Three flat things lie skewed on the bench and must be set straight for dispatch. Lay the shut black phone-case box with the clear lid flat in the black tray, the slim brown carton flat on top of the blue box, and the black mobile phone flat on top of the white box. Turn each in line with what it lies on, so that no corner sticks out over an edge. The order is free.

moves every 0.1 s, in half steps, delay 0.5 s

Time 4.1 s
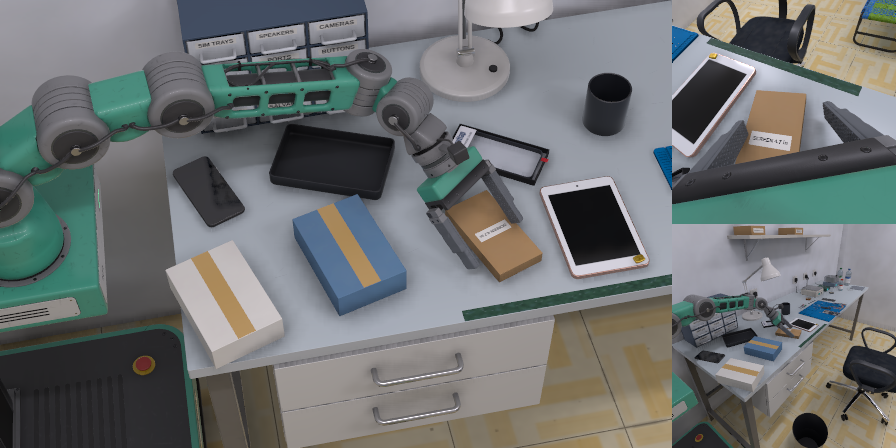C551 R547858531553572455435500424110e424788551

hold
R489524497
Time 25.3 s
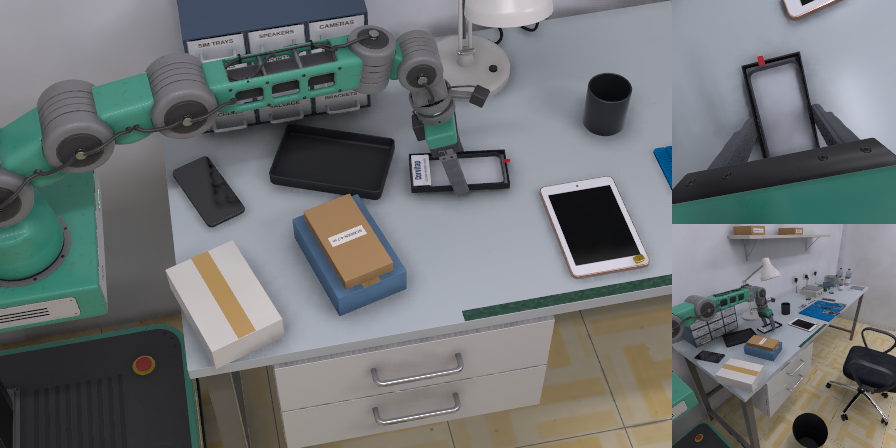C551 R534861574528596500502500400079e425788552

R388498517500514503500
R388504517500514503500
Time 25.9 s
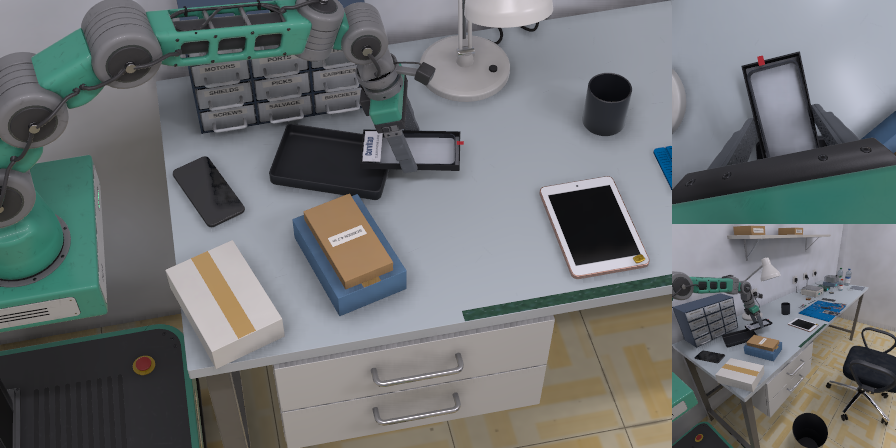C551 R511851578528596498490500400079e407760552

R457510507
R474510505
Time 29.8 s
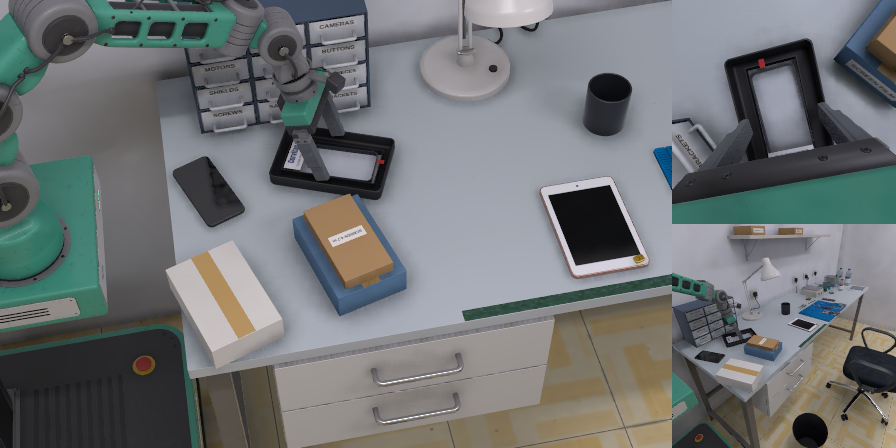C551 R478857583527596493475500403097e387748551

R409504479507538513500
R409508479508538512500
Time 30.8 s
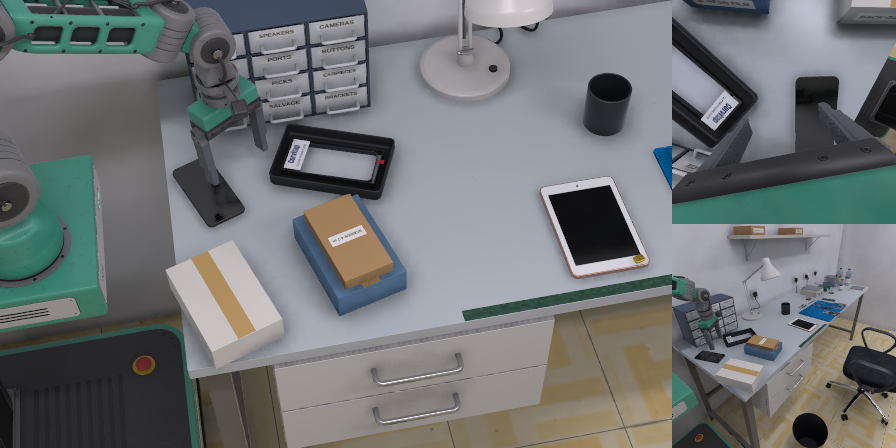C551 R437852573505600495425501434097e363738537

hold
hold
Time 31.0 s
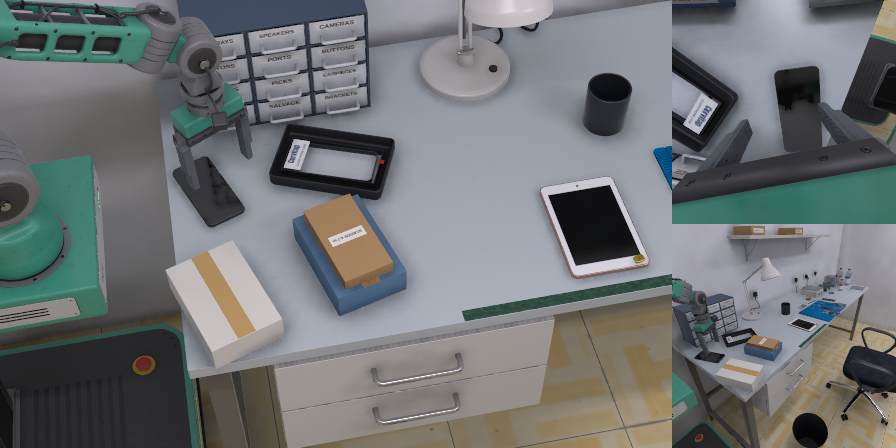C551 R430853571502600498419501442097e359737534

hold
R500508500
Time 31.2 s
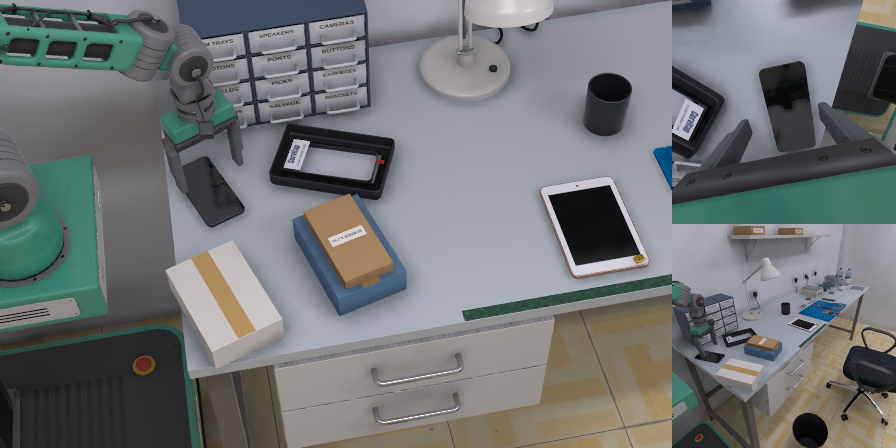C551 R426855570501600499415500447097e357737533

R500516500
R500524500
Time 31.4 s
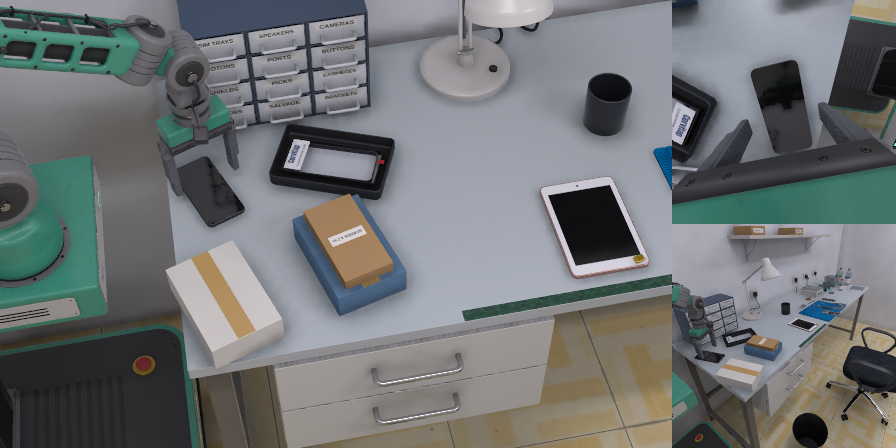C551 R425856570501600500414500449097e356737533

R503528500
R501528501
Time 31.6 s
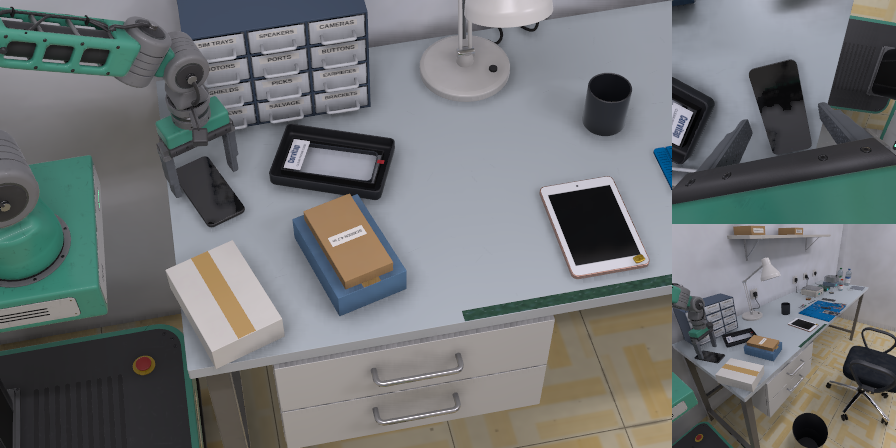C551 R424857570500600500414500449097e356737533

R500524500
R500516500
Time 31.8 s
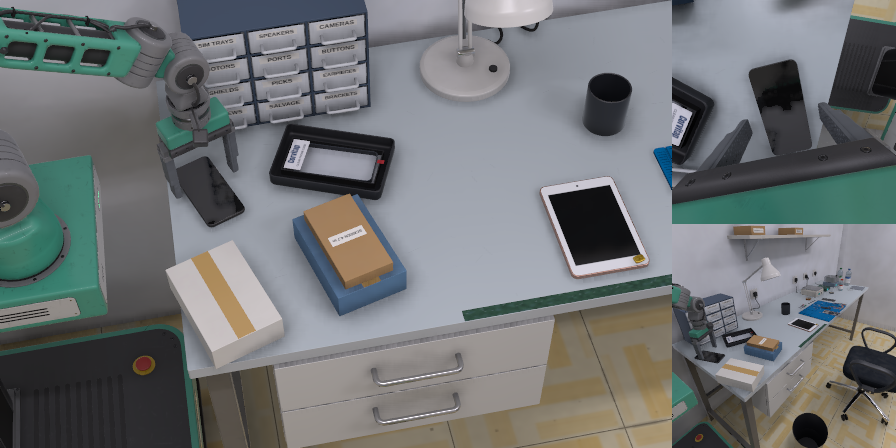C551 R424858570500600500414500449097e357737533

R500510500
R500504500
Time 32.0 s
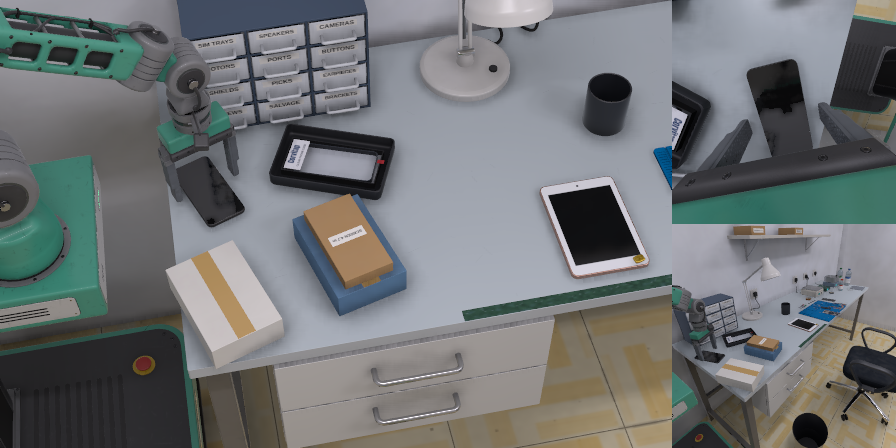C551 R424860570500600500414500448097e358738533

hold
hold
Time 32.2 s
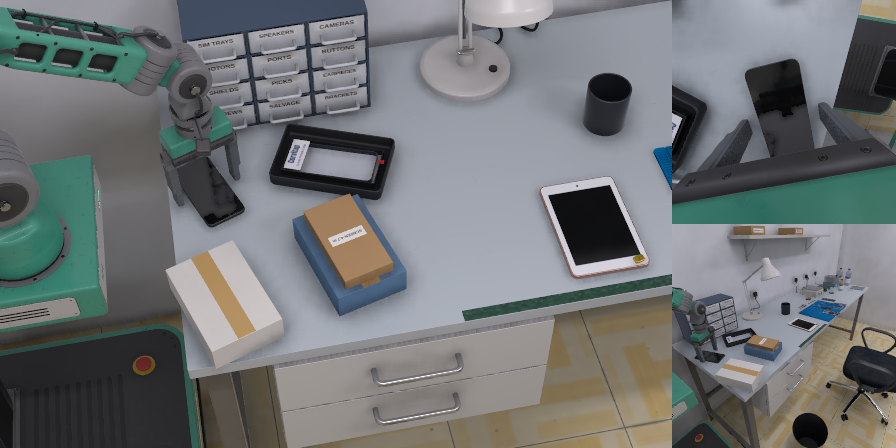C551 R424863570500600500414500449097e360738534

hold
R500500500500500500467
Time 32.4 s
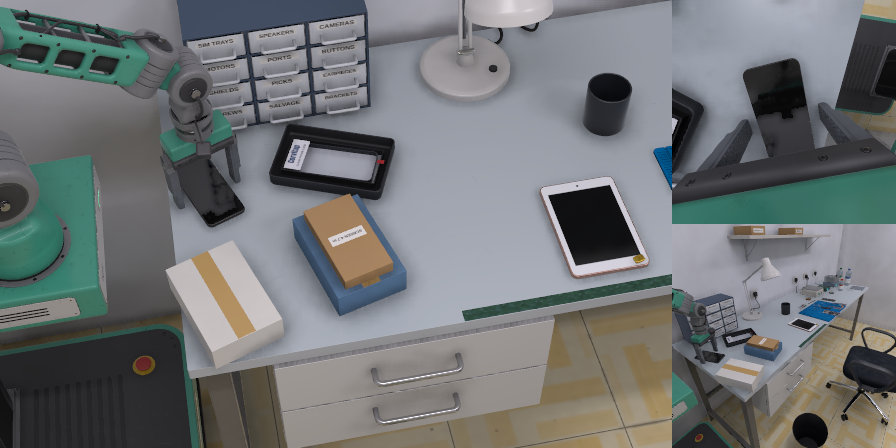C551 R424865570500600500414500448097e361738535

hold
hold
hold
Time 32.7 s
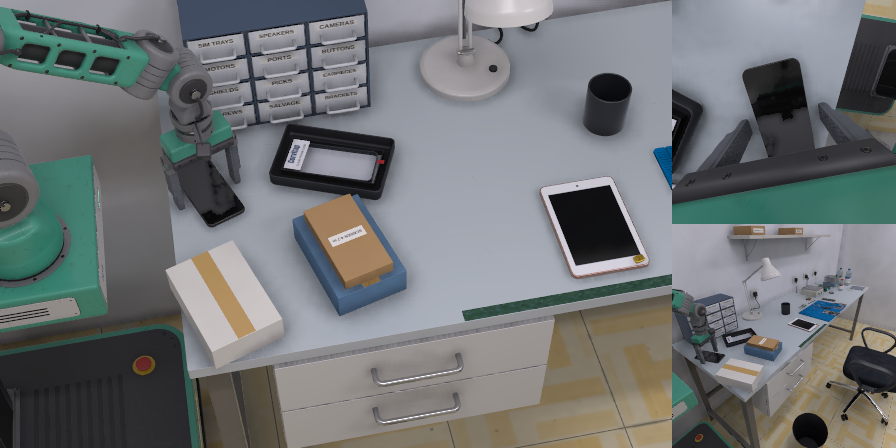C551 R424865570500600500414500448097e361739535

hold
hold
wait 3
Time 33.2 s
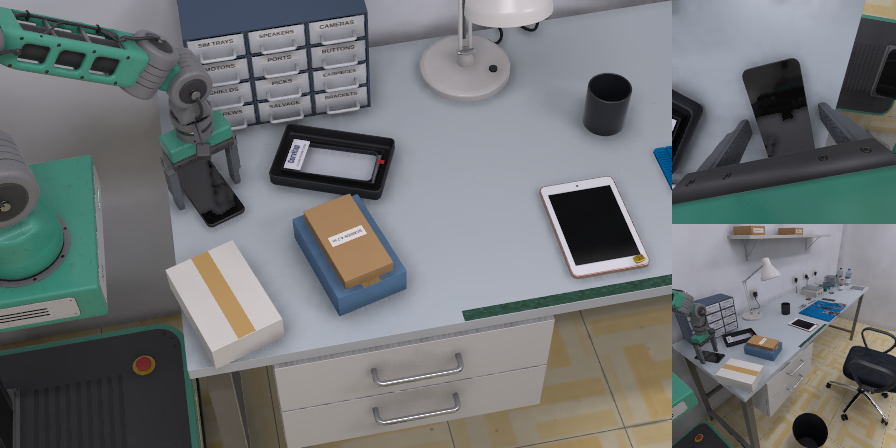C551 R424865570500600500414500448097e361739535

hold
R500496500
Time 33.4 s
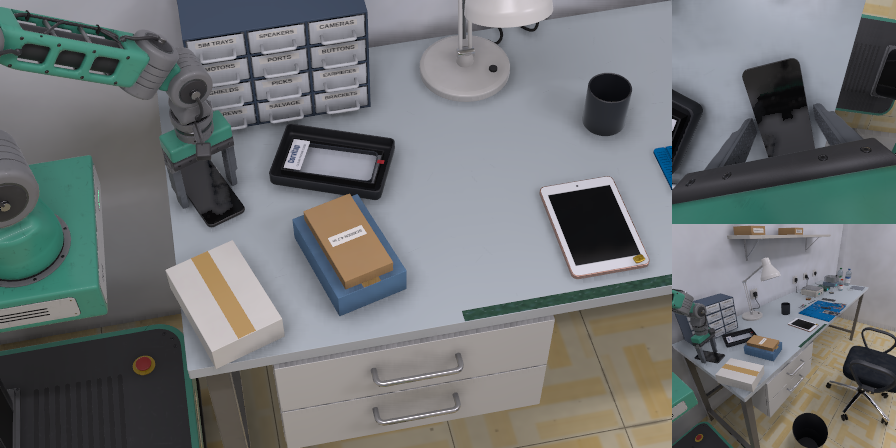C551 R424865570500600500414500448079e361739535

R500490500
R501478499
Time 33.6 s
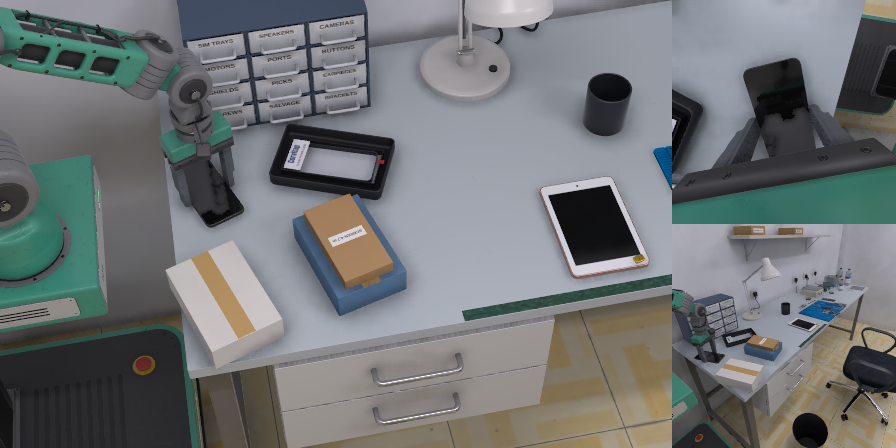C551 R424865570500600500414500448073e361739535

R502464496
R502448487
R505438473
R510438449501502501500
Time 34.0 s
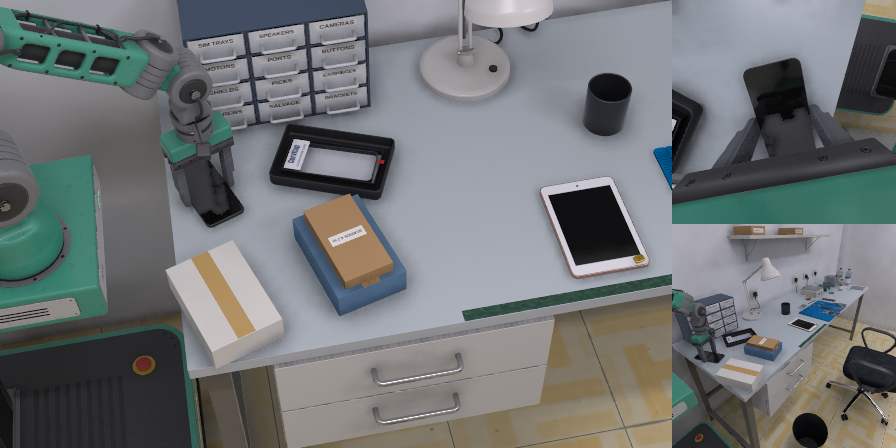C551 R424865570500600500414500448072e361739535

R512448423
R517460402499502501500
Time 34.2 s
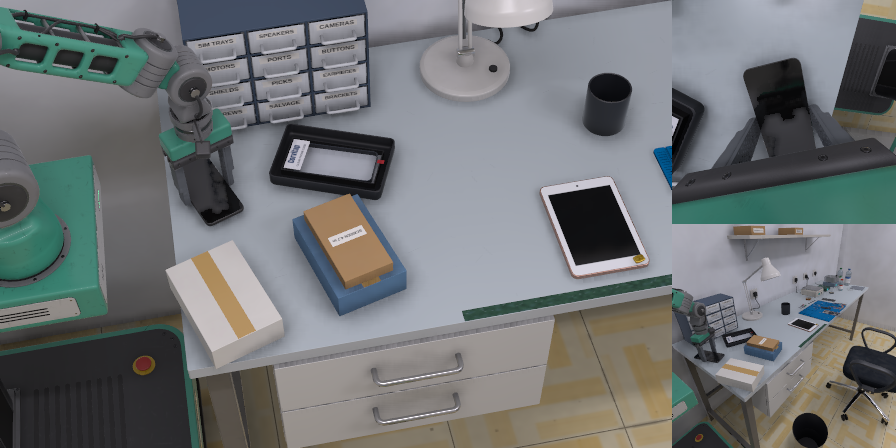C551 R424863570500600500414500448072e360738534

R519474392497502500500
R521486387
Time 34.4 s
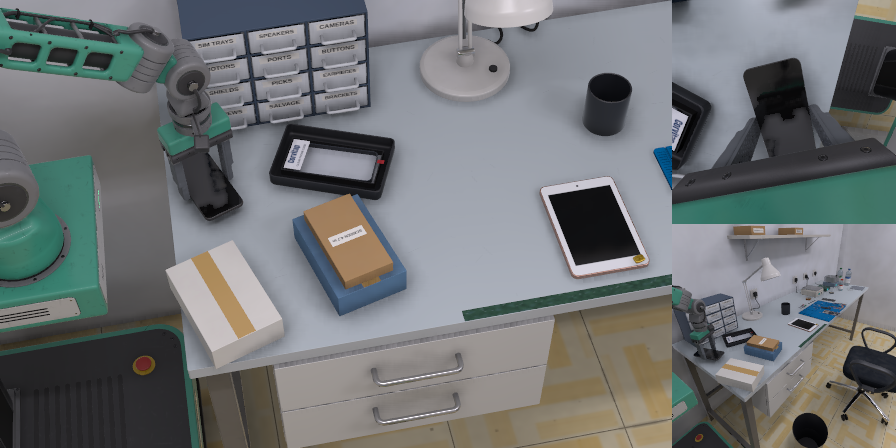C551 R425858569501600500414500448072e357737533

R519494386497502500500
R521498385497504500500
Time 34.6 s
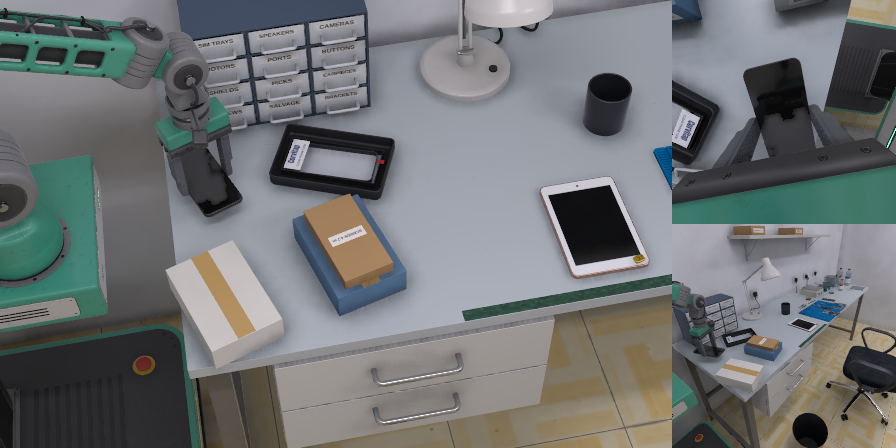C551 R425852565500600500414501449072e353736531

R521500387
R519500395
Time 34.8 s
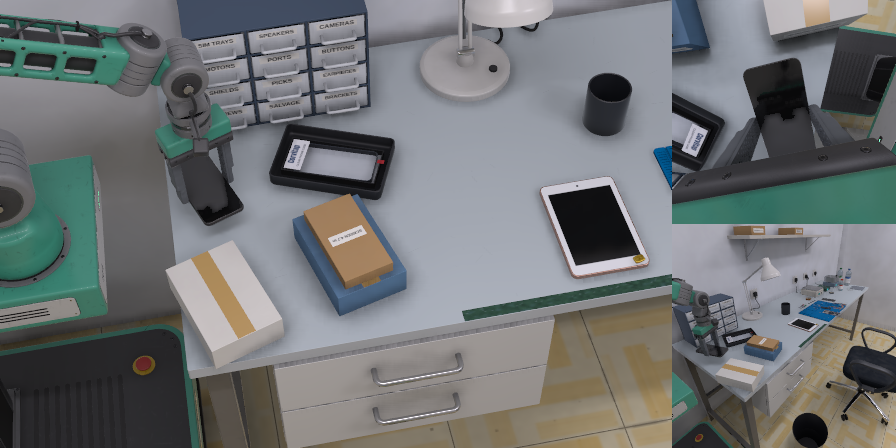C551 R427848555500600501414501449072e349736529

R516502406e526506498
R514504421499502501500
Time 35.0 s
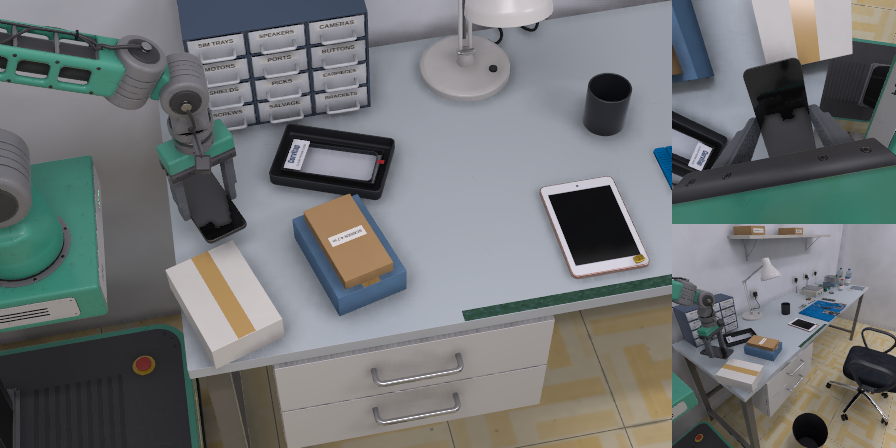C551 R429846544500600501413501450072e347736530

R512506437
R510506455
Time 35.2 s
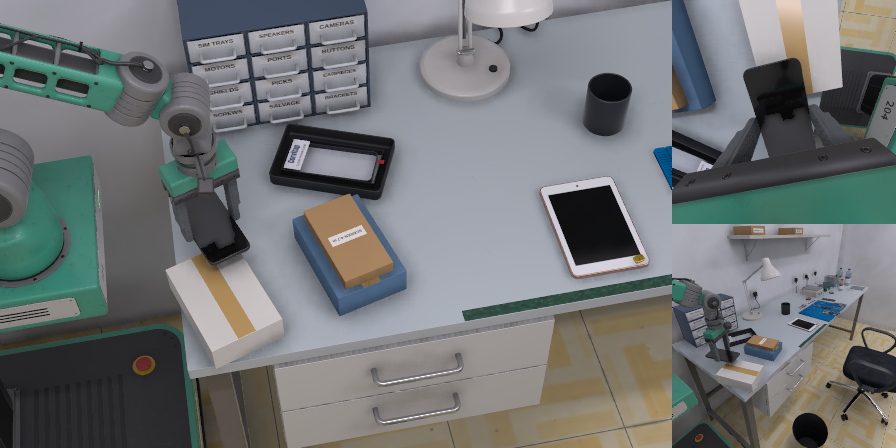C551 R431846532500600501413501451072e348736531

R504508472499500499500
R503506486
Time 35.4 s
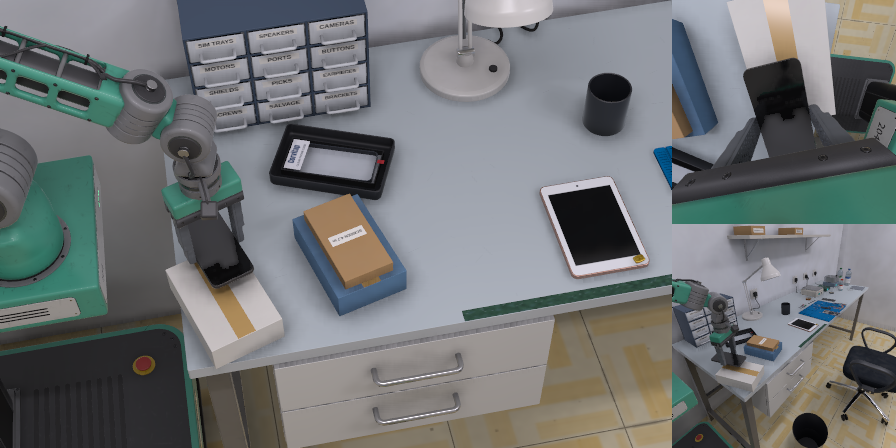C551 R433846522500600501413500451072e351736531

R500504494
hold
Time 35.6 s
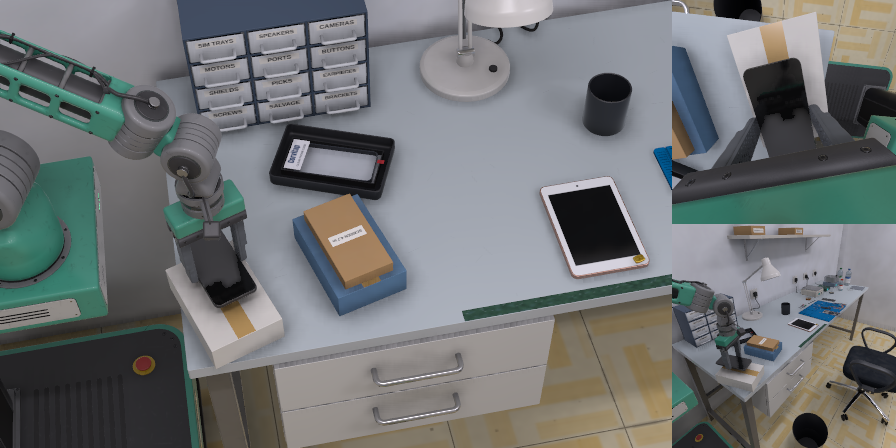C551 R435846513500600501412500452072e354737530

hold
hold
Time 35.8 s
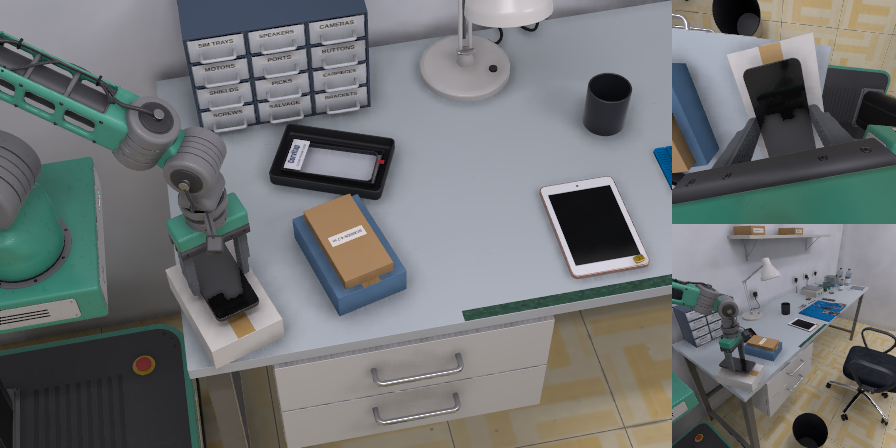C551 R436847508499600501412500452072e356737530

R500506500
R500514500
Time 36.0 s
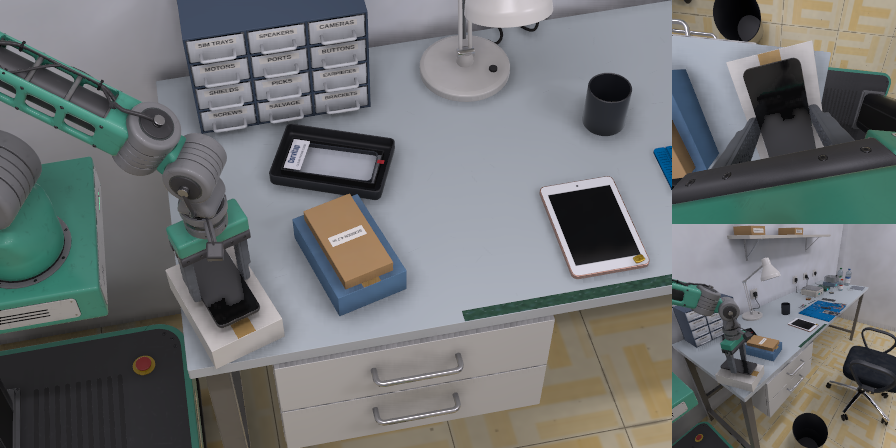C551 R436848507500600500412500452072e357737529

R500518500
R500518500
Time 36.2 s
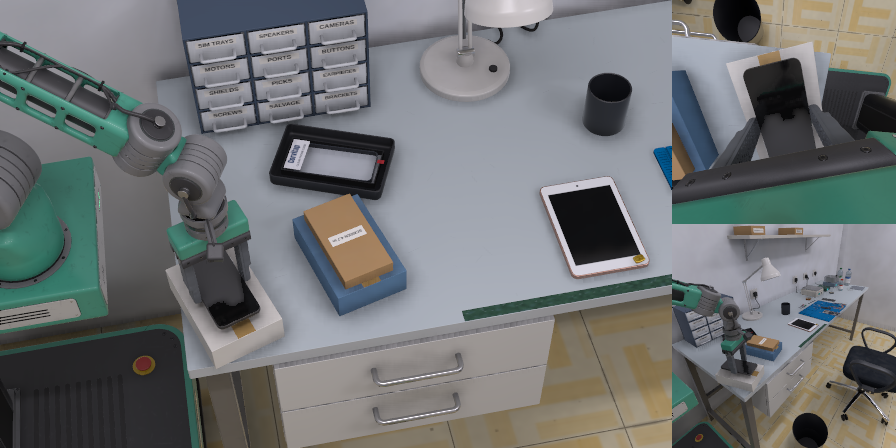C551 R436848507500600500412500452072e357737529

R500514500
R500510500
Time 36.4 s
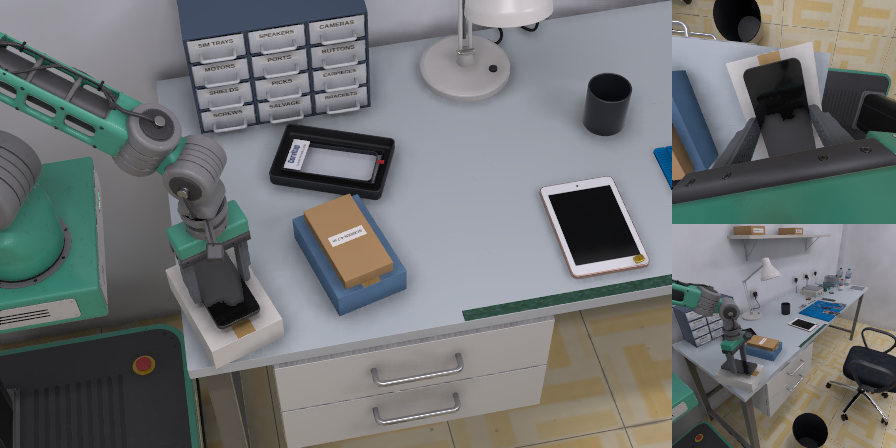C551 R436848506500600500412500452072e357737529

hold
hold
